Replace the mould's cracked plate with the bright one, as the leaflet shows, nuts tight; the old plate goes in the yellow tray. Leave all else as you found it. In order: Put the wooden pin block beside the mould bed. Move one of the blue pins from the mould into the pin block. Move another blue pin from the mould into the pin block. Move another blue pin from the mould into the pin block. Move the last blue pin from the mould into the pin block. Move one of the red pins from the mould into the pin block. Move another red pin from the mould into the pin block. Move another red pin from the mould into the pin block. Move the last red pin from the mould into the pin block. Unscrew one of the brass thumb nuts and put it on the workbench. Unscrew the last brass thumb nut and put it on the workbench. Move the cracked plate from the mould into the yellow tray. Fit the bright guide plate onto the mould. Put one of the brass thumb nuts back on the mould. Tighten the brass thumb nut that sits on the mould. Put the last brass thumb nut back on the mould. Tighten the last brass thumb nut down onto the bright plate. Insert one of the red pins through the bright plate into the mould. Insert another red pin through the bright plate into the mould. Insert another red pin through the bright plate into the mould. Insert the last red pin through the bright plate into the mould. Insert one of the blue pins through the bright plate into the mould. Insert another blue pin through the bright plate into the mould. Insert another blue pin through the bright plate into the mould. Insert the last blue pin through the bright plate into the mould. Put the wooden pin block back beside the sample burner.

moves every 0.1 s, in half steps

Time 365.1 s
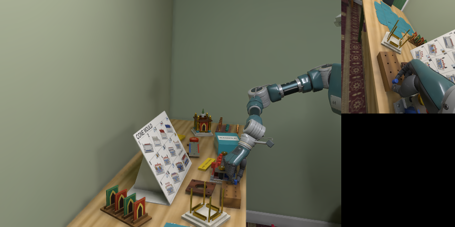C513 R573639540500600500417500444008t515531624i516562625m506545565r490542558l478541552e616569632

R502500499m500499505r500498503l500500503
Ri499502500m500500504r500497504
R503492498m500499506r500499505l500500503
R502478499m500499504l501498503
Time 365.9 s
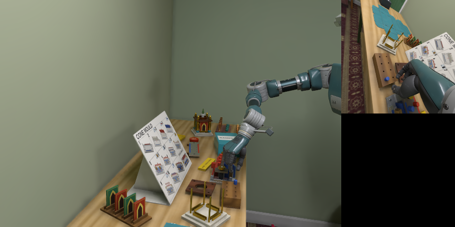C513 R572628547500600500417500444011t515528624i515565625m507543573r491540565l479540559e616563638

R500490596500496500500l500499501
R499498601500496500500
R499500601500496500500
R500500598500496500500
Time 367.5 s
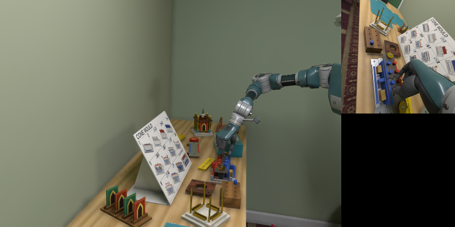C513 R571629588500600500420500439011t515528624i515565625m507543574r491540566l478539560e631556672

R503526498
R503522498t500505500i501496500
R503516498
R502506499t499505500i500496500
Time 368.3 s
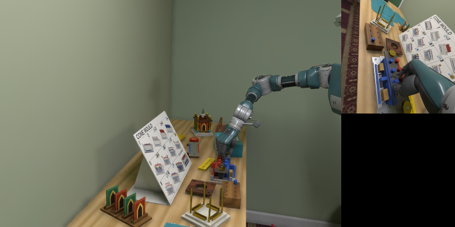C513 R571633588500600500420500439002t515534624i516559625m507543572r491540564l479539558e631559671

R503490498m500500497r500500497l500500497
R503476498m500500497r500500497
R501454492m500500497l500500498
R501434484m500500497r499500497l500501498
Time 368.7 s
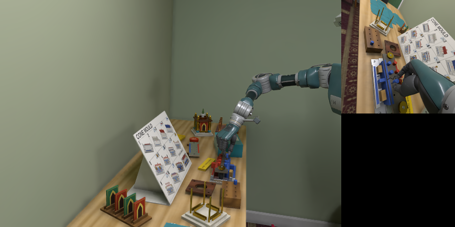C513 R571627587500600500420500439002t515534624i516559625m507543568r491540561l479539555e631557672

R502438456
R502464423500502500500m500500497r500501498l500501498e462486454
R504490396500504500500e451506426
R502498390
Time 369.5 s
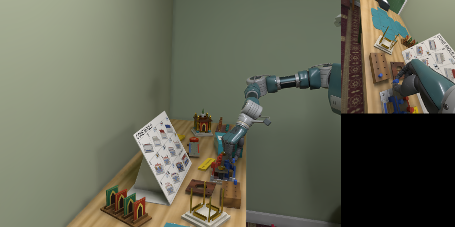C513 R571620549501600500418500443002t515535624i516559625m507545564r490541558l478541552e616557645

R502502398501504502500
R503506412
R503516438
R501532469
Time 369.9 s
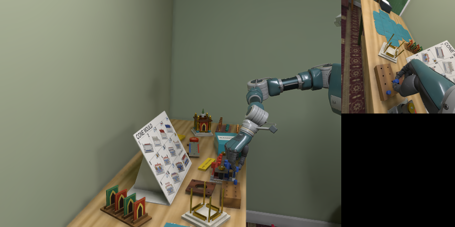C513 R572623532500600501417501444002t515535624i516559625m507545564r490541558l478541552e613559627

R503538490
R503532498
R502520499
R502512499
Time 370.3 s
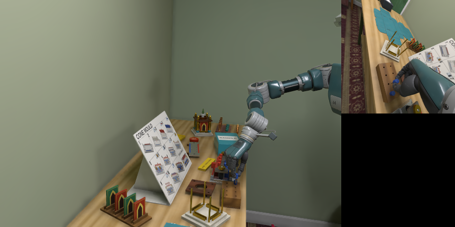C513 R572629532500600500417500444002t515535624i516559625m507545564r490541558l478541552e613563625

R502506499
hold
hold
hold
R506510498
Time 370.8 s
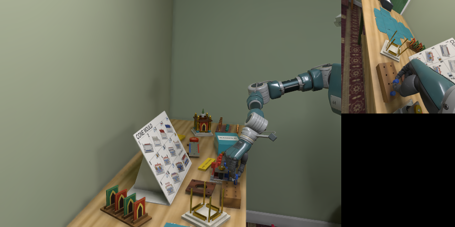C513 R571629532500600500417500444002t515535624i516559625m507545564r490541558l478541552e613563625

R508518497
R505518496
R500508497
R500504497
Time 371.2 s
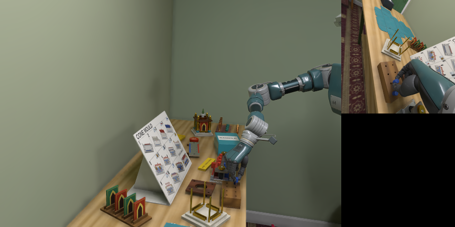C513 R572633532500600500417500444002t515535624i516559625m507545564r490541558l478541552e614565624

hold
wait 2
R500500500
R498504501
R498510501
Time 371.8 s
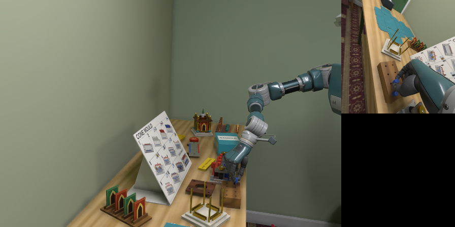C513 R571633532500600500417500444002t515535624i516559625m507545564r490541558l478541552e614565624

R500512500
R502512499
R503510498
R503510498
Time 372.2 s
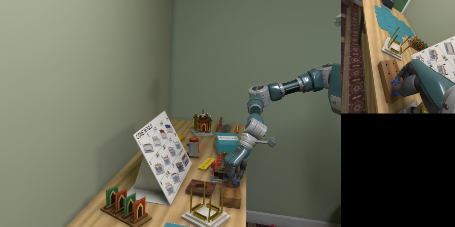C513 R571636532500600500417500444002t515535624i516559625m507545564r490541558l478541552e614567624

R502510499
R503512500
R503512500
R504510499t500503499i500497499
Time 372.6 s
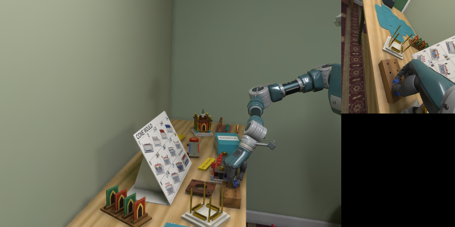C513 R571638532500600500417500444002t515535624i516559625m507545564r490541558l478541552e615568623

R503508498t501500500i500499500
Rt500499500i500501500
Rt500498500i500502500
Rt500498500i500503500
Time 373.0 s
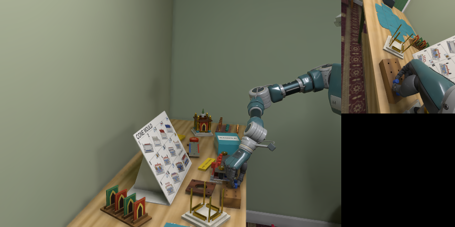C513 R571639532500600500417500444005t515533624i516561625m507545564r490541558l478541552e615568623

Rt500497500i500503500
Rt500497500m500499503r500500502l500499502
R502492499i499502500m500498504r501498503l500499504
R502478499t500498500m500497505r500499506l500500503
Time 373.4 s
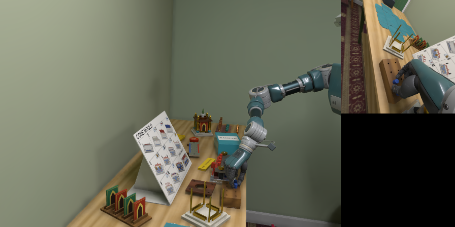C513 R571638532500600500417500444009t515529624i515564625m507543567r490540560l478540555e615568623

R500458507m499500506l501499504
R500440520r500501503
R500442546m500501504r500500502l501499503
R500464573500498500500r500500502
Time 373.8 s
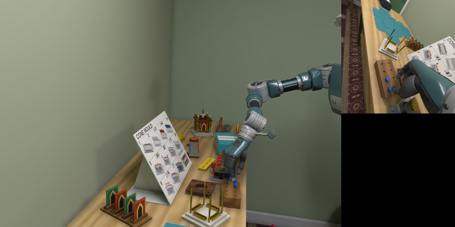C513 R571628538500600500417500444010t515529624i515565625m506543573r490540565l479539559e614562629

R499486594500496500500m500501502
R498496602499494498500
R498498602
R498500600500496500500
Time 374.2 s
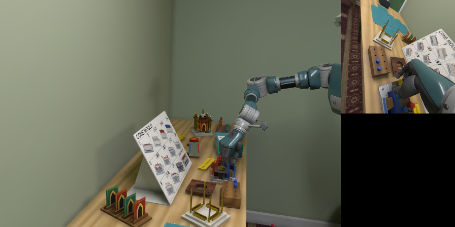C513 R570627560500600499419500442011t515528624i515565625m506544574r490540566l479539559e618559649

R499500594
R498500587502496499500
R498500570
R499498548500498500500
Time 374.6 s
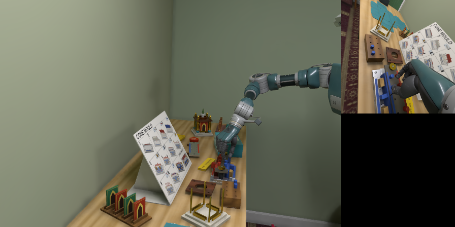C513 R569627577500600500420500440011t515528624i515565625m506544575r490540566l479539559e624556663

R501500527
hold
hold
hold
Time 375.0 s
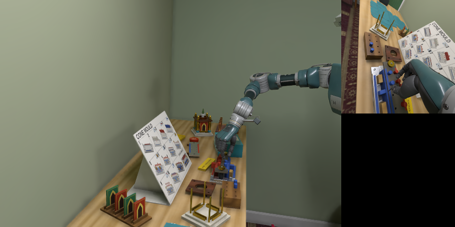C513 R569627579500600500420500439011t515528624i515565625m506544575r490540566l479539559e625555665

hold
R503508500
R504518499
R504526499
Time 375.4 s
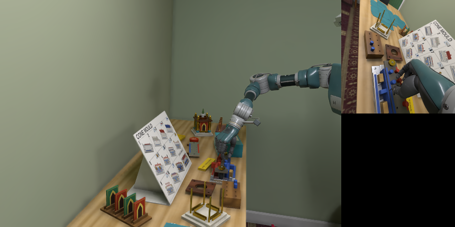C513 R570630579500600500420500439011t515528624i515565625m506544575r490540566l479539559e626556665

R502526499t500502500i500498500
R502520499t500504500i500496500
R503512498t500504500
Rt500504500i501496500
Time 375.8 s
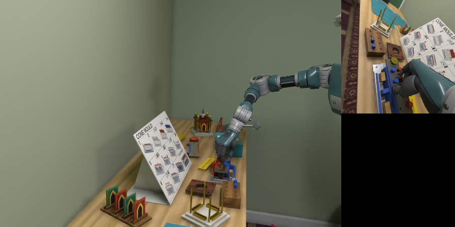C513 R570633579500600500420500439005t515532624i515562625m506544575r490540566l479539559e626559665

Rt500502500i500498500
Rt500503499i500496499m500500499r500500499
Rt501506498i501493498m500500497r500500497l500500497
R502496499
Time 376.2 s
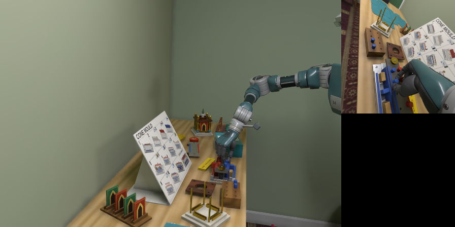C513 R570633579500600500420500439002t515534624i516559625m506544573r490540564l479539557e626559665

R502482499m500500497r500500497
R502464496t500505499m500500497r500500497l501501498
R502442486m500500497l501501498
R503432470m500500497r500500497l501501498
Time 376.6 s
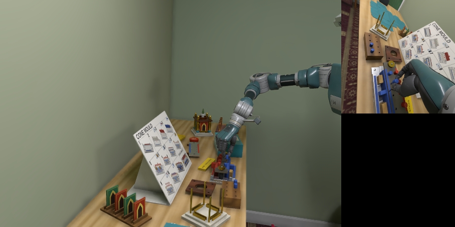C513 R569625578500600500420499440002t515534624i516559625m506544569r490540561l479540555e625556665

R501450439t501506498m500500497r500501497l500500498
R502478408502502499500
R502496390502504499500m500500497l500501498
R503500389500504500500
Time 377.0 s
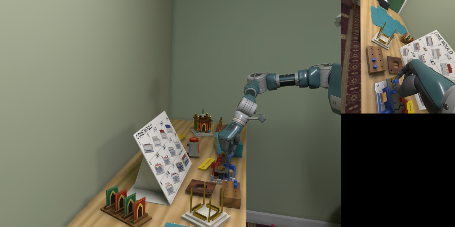C513 R569620559501600500419501441002t515534624i516559625m507544566r490541558l478541552e618554653

R505500391500504500500r500501499
R505498391500504503500
R505498391500504503500
R503500395
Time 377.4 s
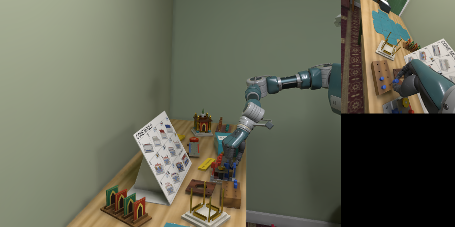C513 R570620537500600500418500443002t515534624i516559625m507544565r490542557l479542552e613557633

R501504406500504500500
R503512425
R503526455
R503536480
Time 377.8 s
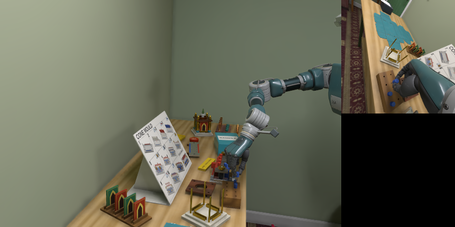C513 R570624523501600500417501444002t515534624i516559625m507544565r490542557l479542552e612559618

R502536496
R503526500
R503516500
R502510499
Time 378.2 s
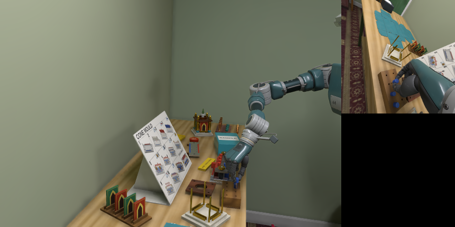C513 R570629523500600500417500444002t515534624i516559625m507544565r490542557l479542552e613562616

R502504499
hold
hold
hold
R504506499
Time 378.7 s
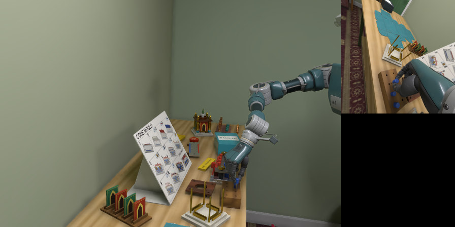C513 R570630523500600500417500444002t515534624i516559625m507544565r490542557l479542552e613563616

R506514498
R504516499
R500510500
hold
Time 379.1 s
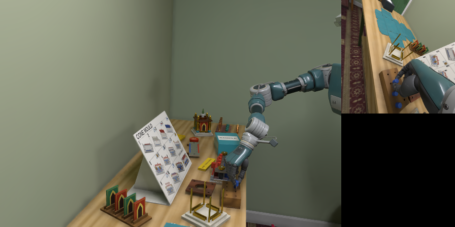C513 R570632523500600500417500444002t515534624i516559625m507544565r490542557l479542552e614564616

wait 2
R502502499
R499506498
R498510501
R500510500
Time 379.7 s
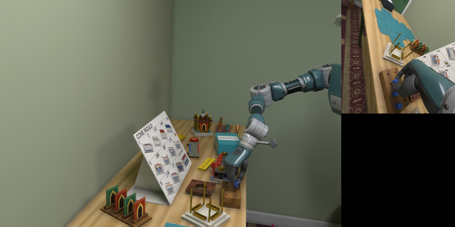C513 R570634523500600500417500444002t515534624i516559625m507544565r490542557l479542552e614565615

R503510500
R504510499
R503512500
R502512499
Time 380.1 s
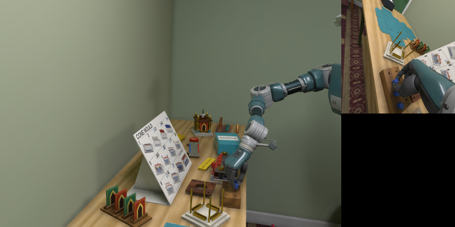C513 R570636524500600500417500444002t515534624i516559625m507544565r490542557l479542552e614566615

R502512499
R504512499
R504510499t500503499i500497499
R502506499t500499500i500499500
